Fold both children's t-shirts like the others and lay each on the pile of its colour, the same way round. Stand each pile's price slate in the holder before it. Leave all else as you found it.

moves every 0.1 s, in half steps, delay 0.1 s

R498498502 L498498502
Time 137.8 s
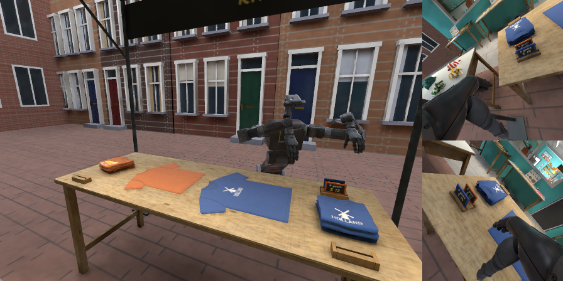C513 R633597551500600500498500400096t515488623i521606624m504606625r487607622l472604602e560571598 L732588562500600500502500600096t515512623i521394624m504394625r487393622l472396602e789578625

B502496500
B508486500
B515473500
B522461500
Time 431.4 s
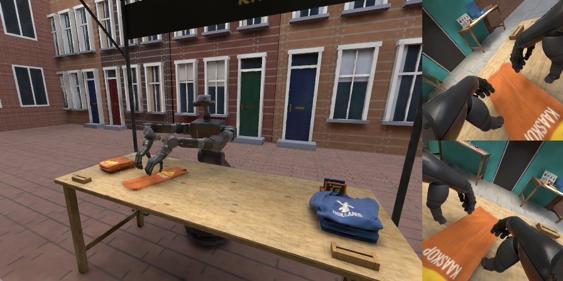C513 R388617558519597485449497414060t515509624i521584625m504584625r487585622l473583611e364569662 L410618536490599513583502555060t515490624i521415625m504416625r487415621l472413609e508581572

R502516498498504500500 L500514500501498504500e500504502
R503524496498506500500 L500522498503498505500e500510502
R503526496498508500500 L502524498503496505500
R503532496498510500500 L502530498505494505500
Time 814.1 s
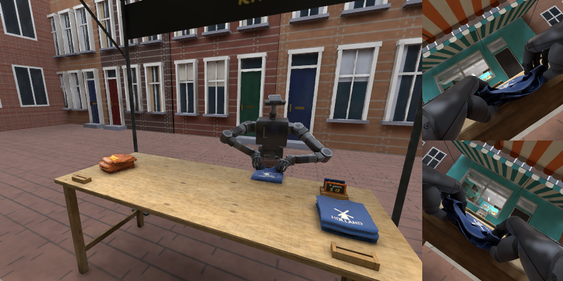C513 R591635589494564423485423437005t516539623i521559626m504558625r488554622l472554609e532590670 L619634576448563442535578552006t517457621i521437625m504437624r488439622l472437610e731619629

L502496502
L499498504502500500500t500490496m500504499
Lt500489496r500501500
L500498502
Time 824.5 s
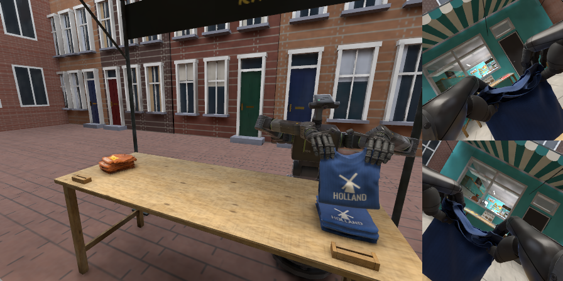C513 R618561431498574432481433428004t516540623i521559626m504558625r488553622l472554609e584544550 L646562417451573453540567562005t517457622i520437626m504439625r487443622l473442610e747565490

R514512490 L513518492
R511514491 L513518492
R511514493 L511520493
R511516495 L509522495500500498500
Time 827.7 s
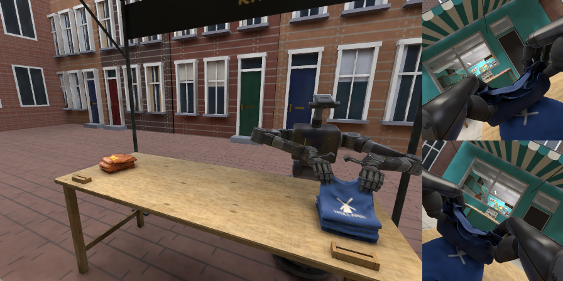C513 R635600457498573432482433428004t516540623i521559626m504558625r488553622l472554609e576563550 L663601441452573452539567563005t517457622i520437626m504439625r487443622l473442610e772593498

R507526519 L507526519
R507526519 L505524519502500498500e509508507
R505526519502500498500 L505524519e507506507
R508526517 L506522517e507508507
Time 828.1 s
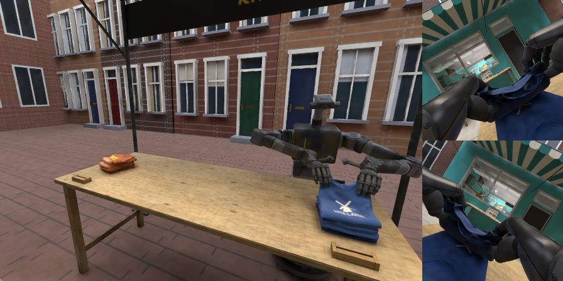C513 R637605460498574432482433428004t516540623i521559626m504558625r488553622l472554609e576566550 L664606444452574453540566564005t517457622i520437626m504439625r487443622l473442610e774595500

R506526517 L506526515502500498500
R506524515502500498500 L506522513
R504522515 L506520513502500498500
R504520515502500498500e503506496 L504518515504500499500
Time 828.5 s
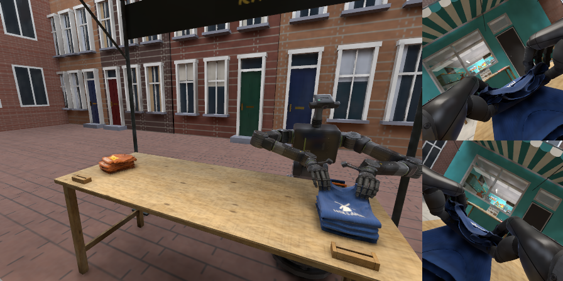C513 R638611463499575434481435427004t516540623i521559626m504558625r488553622l472554609e576569550 L665611447453575454540565564005t517457622i520437626m504439625r487443622l473442610e776597502

R504520513504500499500 L504518515
R504520513 L502518512
R505518511 L503516510502500498500
R503518510502500498500 L503514510
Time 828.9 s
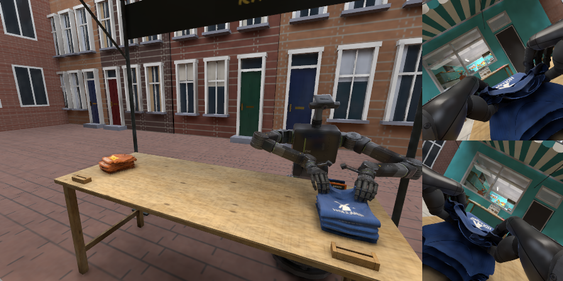C513 R639616465500576435480436425004t516539623i521559626m504558625r488553622l472554609e576571549 L666616449453576455541563566005t517457622i520437626m504439625r487443622l473442610e776599503

R503516510 L503514510502500498500
R503514510502500498500 L503512508
R501508506 L501508506t501485494r500501500
hold
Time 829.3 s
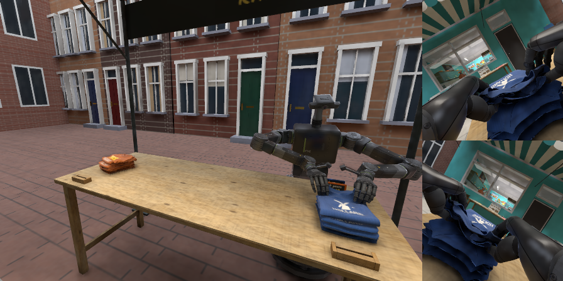C513 R639618466501577436480437425004t516539623i521559626m504558625r488553622l472554609e576573549 L667619451454577456541563566005t517458622i520438625m504439625r487443622l473442610e777601503

hold
Lm500506498
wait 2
R498500500502500500500t501517493i499488496m500494498l500501500 L500496500502500500500t501486494i500513496m501505498
R498498498504500501500t500508497i500493498m500497499r500503500l500504500 L498496498t500496498i500508498m501502499r500498500l499497500
R498498498t499495500i500503499m500504500r500508499l501508500 L498496498502500498500t499508501i501500500m500498500r500493500l500493500
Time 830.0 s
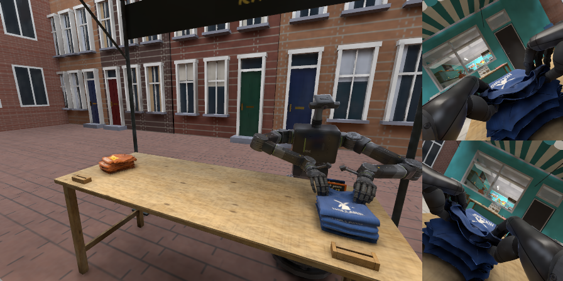C513 R639618466500577436480438424004t516539623i521559626m504558625r488553622l472555609e576573549 L667618451453577457541562567005t517458622i520438625m504439625r487443622l473442610e777600503

R498498498t499495501i500502500m500502500l500507500 L498496500502500498500t498510502r500494500
R496496497502500498500t499489501i500508500m500508500r500509500l500508500 L500494500502500498500t498515502i500494500m500493500r500491500l501492500
R498494500504500499500t499492501i500505500m500505500r500505500 L500494500504500499500t499509501i500497500m500498500r500497500l500497500
Rt499486501i500508500m500509501r500508500l500509500 Lt499514500i500493500m500494500r500494500l500493500
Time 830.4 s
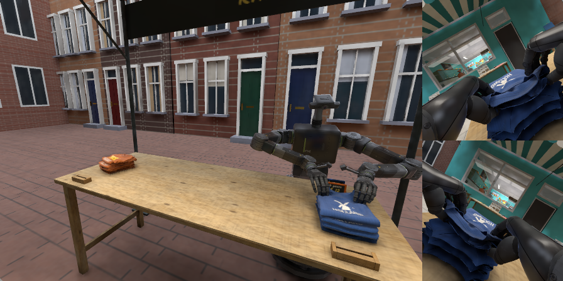C513 R639618465501579438479440423018t515531624i521565625m504565625r488563622l472565609e576572549 L667618450454579459542560568021t515470624i521434625m504434625r487434622l473433610e777599503

R500496502504500499500t499491501i500502500m500502501r500503500l500504500 L500496502504500499500t499510500i500499500m500499500r500499500l500498500
R500496502504500499500t499485500i500505500m500505500r500507500l500507500 L499496504504500499500t499515500i500494500m500494500r500493500l500493500
R499498504504500499500t500489500i500501500m500501500r500503500l500503500 L499496504505500497500t499511501i500497500m500497500r500497500l500497500
R501498506506500497500t500484500i500507500m500507500r500508500l500507500 L501498506505500497500t499514500i500493500m500493500r500493500l500493500
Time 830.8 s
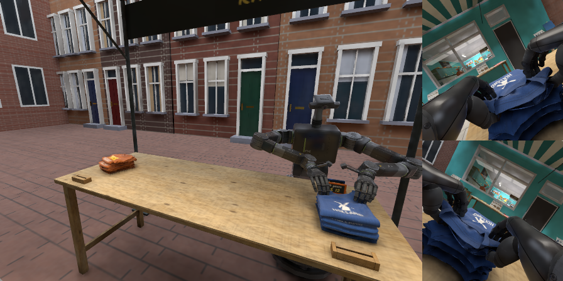C513 R639617466501580440479442421030t515524624i521569625m504569625r488569621l472571609e576571549 L667617451455580461542558570033t515478624i521430625m504430625r487429622l473428610e776597502

R503498510506500497500t500488500i500503500m500503500r500503500l500503500e502488500 L503500510506500497500t499511500i500497500m500497500r500497500l500497500
R506498513506500497500t499484500i500507500m500506500r500506500l500506500 L506500515508500497500t500513500i500495500m500495500r500495499l500494500
R508500517508500497500t499487500i500503500m500503500r500503500l500503500 L506500517509500495500t500512500
R507502519509500495500t499486500i500504500m500504500r500504500l500505500 L507502519509500495500t500512500i500496500m500496500r500496500
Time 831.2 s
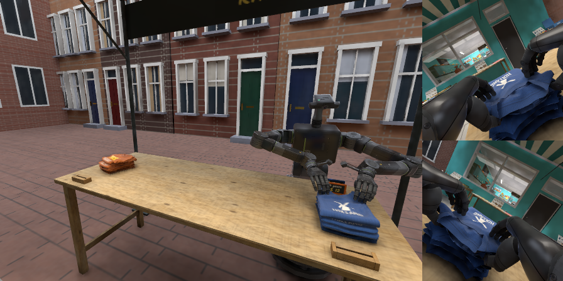C513 R640617468503583445477447418045t515516623i521576625m504576626r487576622l472578609e576569549 L668617453457583465543553573046t515485624i521424626m504424625r487424621l473421610e777595502

R507502521509500495500t500487501i500503500m500503500r500503500 L507502521509500495500t500511500m500497500l500498499e506484499
R509502521511500495500 L507502521509500495500i500498500
R509502523510500497500t500493501i500502500m500502500r500502500l500502500 L507502523511500495500i500498500m500498500r500498500l500498500
R509496521508500497500t500506500 L509504523511500495500t500509501
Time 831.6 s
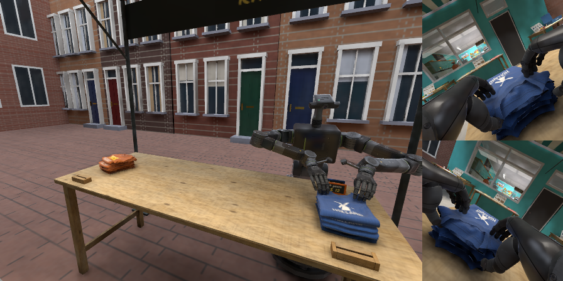C513 R642618472506587451476453415060t515504624i521579625m504579626r487579621l472581609e575568550 L669617457460587470545547576052t515488624i521421626m504421625r487421622l473419609e778592502

R509496521509500495500t500504500i500499500m500499500r500499500l501500500 L509502523511500495500i500498500m500498500r500498500l500498500
R509492519511500495500t500510500i500495499m500496499r500494500l501493500 L507492519510500497500t500496501m500499500
R507490519511500495500t500504500i500502500m500502500r500502500l500502500 L505488519511500495500t500497500i500501500m500501500r500501500l500501500
R504488515511500495500r500504500e499480504 L504488515511500495500t501489500i500506500m500503500r500506500l500506500
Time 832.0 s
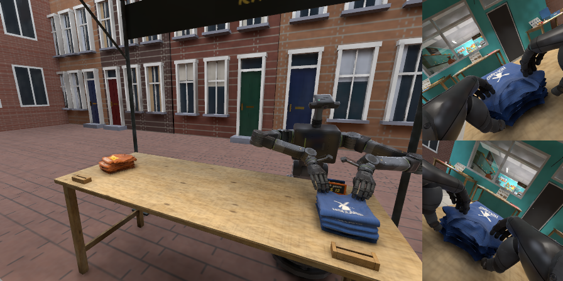C513 R644617476508590457475460412049t515512624i521576625m504577625r487576622l473578610e575566550 L671617461462590477546539580058t515493625i521420626m504420625r487419622l473417609e779590502

R501488510513500494500t500499500i500505500m500505500r500506500 L503486510511500495500t500497500i500499500m500499500r500498500l500498500
R499484504513500494500t500499500i500502500 L501482504511500495500t500497500
R500480500511500495500i500501500 L500480502511500493500i500495500m500497500
R498474500511500495500 L498476500511500493500
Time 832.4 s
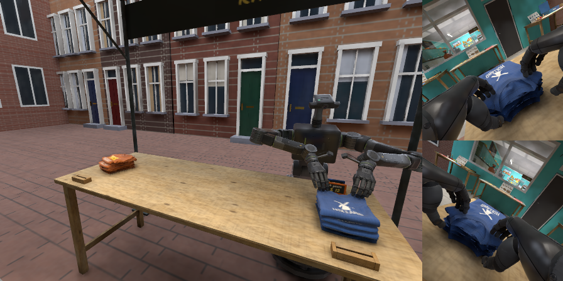C513 R644615477512593464473468409055t515512624i521581625m504582625r487582622l472584609e575562552 L672615462465592483547533582054t515489625i521420626m504419625r487418622l472416609e778587500

R498472500511500495500i500501500l500501500 L498472502513502494500m500499500
R498468500511500495500 L500470500513500496500
R500470500513500496500 L498468500511500495500
R498470498511500495500e503474505 L498470500511500495500e485474490
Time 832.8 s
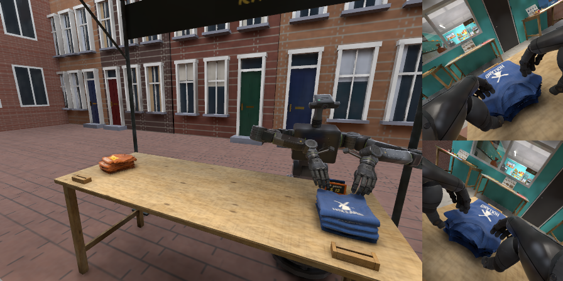C513 R644609477515595473472477407055t515512624i521582625m504582625r487582622l472585609e575558553 L672609462469595493548522585055t515488625i521418626m504418625r487417622l472415609e776582499

R497470494511500493500 L496468499511500495500e485472490
R495470491511500495500 L497470495511500495500
R494468487511500495500 L495468495511500495500
R492468485511500495500 L497468494509500495500
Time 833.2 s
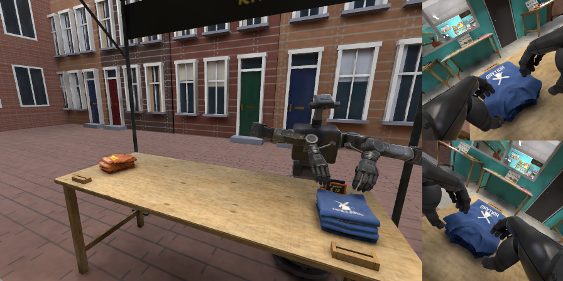C513 R643603475518596480472486405055t515512624i521582625m504582625r487582622l472585609e576553553 L671603461472596500549514586055t515488625i521418626m504418625r487417622l472415609e773577497

R492470485509500495500 L497468494509500495500
R492470487510500497500 L497468492509500493500
R490470486510502497500 L497470492509498493500
R488468488510504499500 L499468490507498491500
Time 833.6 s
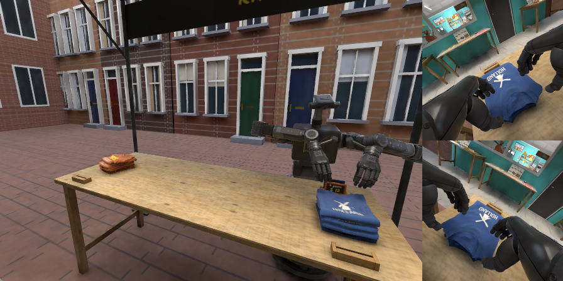C513 R642598472520597487471493404055t515512624i521582625m504582625r487582622l472585609e577551553 L671598460476597506549507587055t515488625i521418626m504418625r487417622l472415609e769573495

R485470490512504502500 L500470486507498491500
R483470490512502502500 L502468482507496491500
R481470489512502502500 L503470478507496491500
R479470489512504502500e515482496 L503470476506496489500
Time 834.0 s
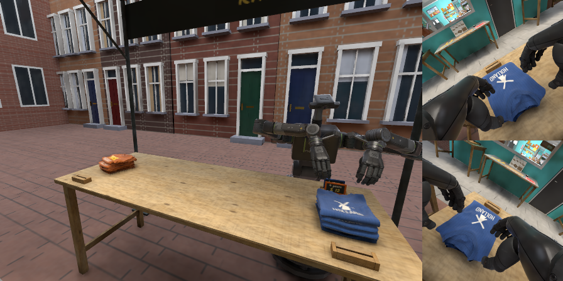C513 R639593470520598495469501405055t515512624i521582625m504582625r487582622l472585609e580548552 L671592456481598511548499588055t515488625i521418626m504418625r487417622l472415609e764569493

R479472491510504501500 L503474478506496489500
R484482496506502501500 L504482486
L503490496
R500498502 L502496502500500500500
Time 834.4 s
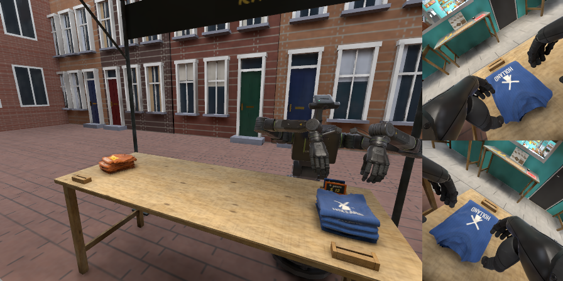C513 R635588468519598500467507406055t515512624i521582625m504582625r487582622l472585609e581546551 L672588452487598514546493589055t515488625i521418626m504418625r487417622l472415609e760566492

hold
L500498502
R495498507500502502500t500503500i500499500m500499500r500499500l501499500 L499498510t500497500i500502500m500501500r500501500l500501500
R484498514t500508500i500496500m500498500 L499498522498500498500t500492500i500504500m500502500e504494503
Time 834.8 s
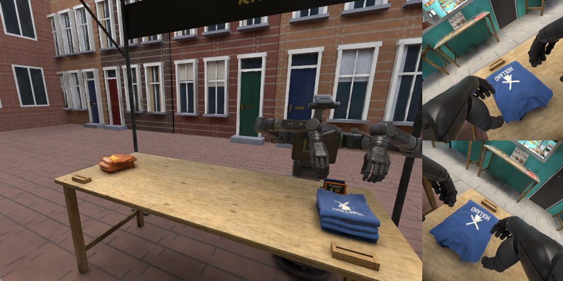C513 R635588468519598500467506406055t515512624i521582625m504582625r487582622l472585609e581546551 L672588453487598514546493589055t515488625i521418626m504418625r487417622l473416609e760566492

R475498521501502504500t500502500i500499500m501500500r500498500l500498500 L501498536497500495500t500498500i500501500m500501500r500503500l500502500e509488505
R470498526501502504500t500507499i500495500m500497500l500498500 L502498545497498495500t500492499i500504500m500503500l500502500
R470498528501502504500t500499500i500498500m500498500r500498500l500499500 L501502549497498495500t500501500i500502500l500502500
R466498530501502506500t500503500m500499500r500498500l500498500 L501504551497498495500t500497500m500501500r500502500l500502500
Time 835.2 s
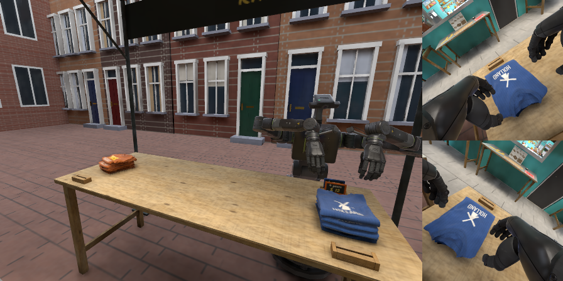C513 R630588473516599500465506406045t515518624i521578625m504579625r487580622l473582609e577545555 L673588461489599512545494589045t515481624i521422626m504421625r487420622l473418609e762564493

R465498533501502506500t500508499i500496499m500498499r500497500l500497500 L500504555497498494500t500492499i500505499m500503500r500503500l500503500
R464500537501502506500t500501500i500499500m500499500 L502504557495498493500t500499500i500501500m500501500l500503500
R466500542501502506500t500505499i500496500m500497500r500497500l500496500 L502504561495498493500t500495499i500504499m500503499r500504500l500504500
R466500542503504508500t500496501i500499501m500499501l500499500 L504506561495498493500t500503500i500501500m500502500l500502500
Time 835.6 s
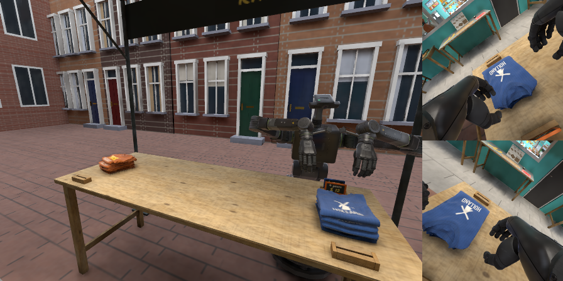C513 R623589479512599501464505407040t515522624i521576625m504578625r487578622l473580609e572545562 L673590470493599509543495590039t515478624i521425625m504423625r487423622l472421609e763563494

R468500544503504508500t500499500i500497500m500495500r500496500l500496500 L502510561497498494500t500500501i500503500m500505500r500504500l500504500
R470502544503504506500t500502500i500499500m500499500 L502512559497500494500t500501501
R472502544501502506500t501510498i500495499m500498499r500496500l500496500e481496536 L502514557495498491500t500497500i500504500m500505500r500504500l500504500e488488498
R476502545501502508500t500501500i500498500m500496500 L502512557495498491500t500495499i500502500m500501500l500503500e484484498
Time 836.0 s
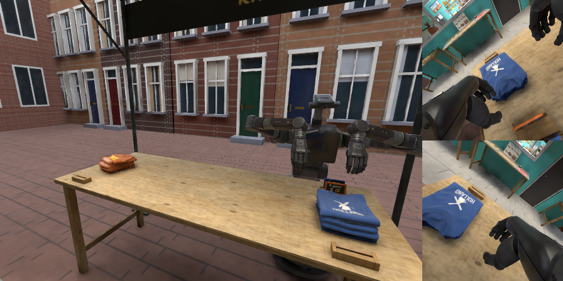C513 R616589487507600502461505408037t515522624i521573625m504575625r487574622l472576609e567545569 L674592482497600505542496591036t515478625i521428625m504428625r487427622l472425609e762562494

R479502548503502508500t500502500i500498500m500498500r500497500l500497500 L502514555497498494500t501489498i500505500m500502500r500503500
R481502548503504506500t499497501l500499500 L505518553498500498500t500499500i500500501m501500500
R485504546501504506500t500498501i500501500l500498500 L505524549498500500500t500493498i500504499m500503499
R488506545t500507499i500496500m500497500 L506528547498500500500t499505501i500499500m500501500
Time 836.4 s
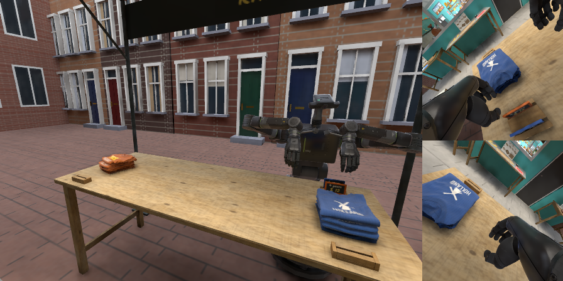C513 R611590497502600503459504409032t515524624i521571625m504573625r488570622l472573609e564545575 L674596493501600503541497591027t516472624i521431626m504429625r487430622l472428609e759561493

R490508545498500502500t500500501i500499500m500498500 L504532543498500500500
R490510543498500502500t500504499i500498500m500499500 L505534539
R492510541t500497500i500501500m500498500 L503534537498502502500
R494512540t500498500 L503534533
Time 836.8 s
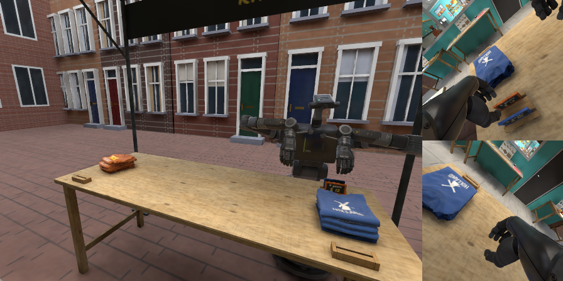C513 R609593506500600501458501409028t515527624i521569625m504571625r488570622l472572609e560547582 L675604502500600501541499591030t515475624i521431625m504430625r487430622l472428609e757564492

R497512536498500500500 L504532529
R500510532498500502500 L503528525
R501506522 L504520517498500500500
L503508508
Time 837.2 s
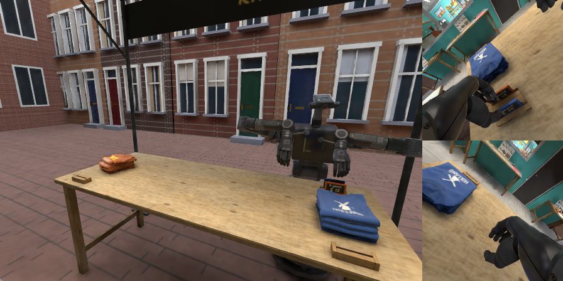C513 R608595513499600500458500409030t515525624i521570625m504569625r488570622l472572609e558550587 L675610507500600500542500591030t515476624i521431625m504430625r487430622l472428609e755567491

hold
R502498502
hold
L502500502
L502508500e502500500
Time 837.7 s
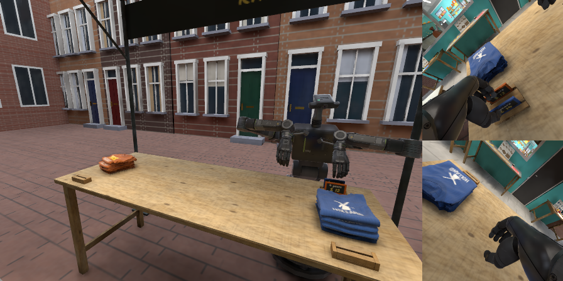C513 R608595513499600500458500409030t515525624i521570625m504569625r488570622l472572609e558550587 L675610507500600500541500591030t515476624i521431625m504430625r487430622l472428609e755567491

Re502494502 L502520500e502506500
L502528500
L502532500
L504536501502500500500
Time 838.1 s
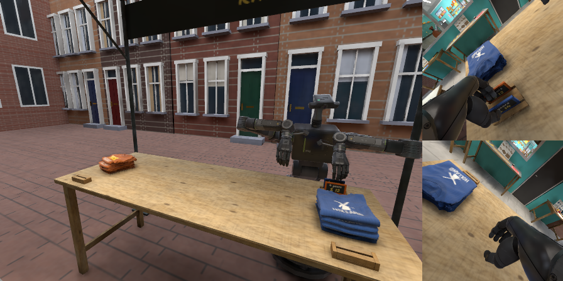C513 R608595513499600500458500409030t515525624i521570625m504569625r488570622l472572609e558549587 L675615507500600500542500591030t515476624i521431625m504430625r487430622l472428609e755569491

L502536500
L504532501
L502524500
L502514502
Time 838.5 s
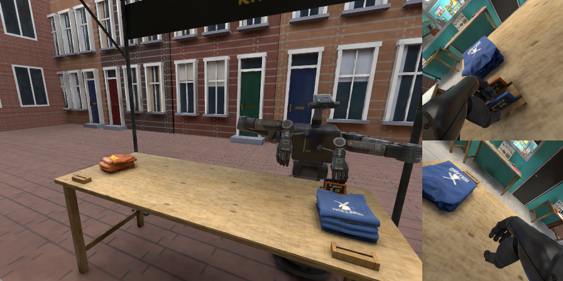C513 R608595513499600500458500409030t515525624i521570625m504569625r488570622l472572609e558549587 L676622506500600501542499591030t515476624i521431625m504430625r487430622l472428609e756574491

L502504502
hold
Lt500497500i500503500m500502500r500503500l500503500
Lt500495500i500505500m500504500r500506500l500505500
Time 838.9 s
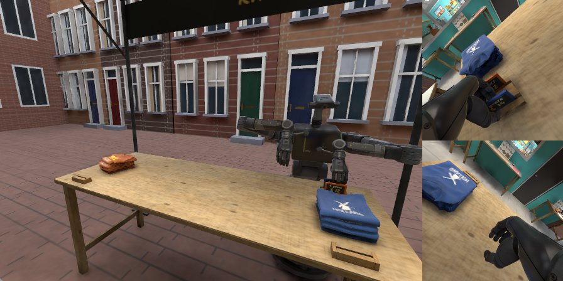C513 R608595513499600500458500409030t515525624i521570625m504569625r488570622l472572609e558549587 L676623506500600501542500591030t515476624i521431625m504430625r487431622l472428609e756575491

Li500505500m500504500l500505500
Lt500495500i500505500m500504500r500506500l500505500
Lt500496500i500505500m500504500r500506500l500505500
Lt500496500i500505500m500504500r500506500l500505500
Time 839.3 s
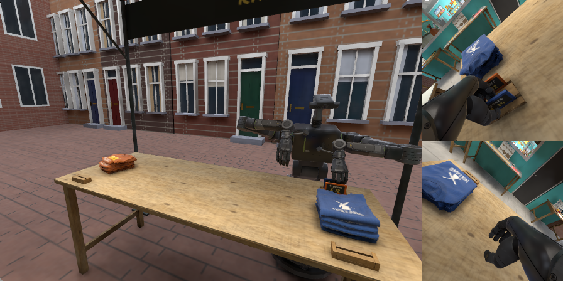C513 R608595513499600500458500409030t515525624i521570625m504569625r488570622l472572609e558549587 L676623506500600501541500591017t515469624i521438625m504436625r487439622l472435609e756575491

Lt500496500i500505500m500504500r500506500l500505500
Lt500496500i500505500m500504500r500506500l500505500
Lt500496500i500506500m500504500r500506500l500505500
Lt500495500i500506500m500505500r500505500l500505500
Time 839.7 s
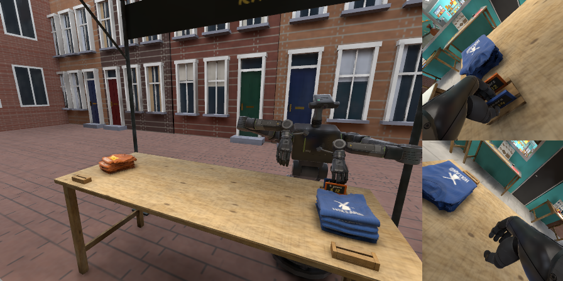C513 R608595513499600500458500409030t515525624i521570625m504569625r488570622l472572609e558549587 L676623506500600501541500591009t515465624i521443626m504440625r487445622l472441609e756575491

Lt500495500i500506500m500505500r500502499l500505500
Lt500500499i500502499m500505500l501504500
Lt500500499i500501499m500505500
Lt501493498i499507498m500501500l500504500
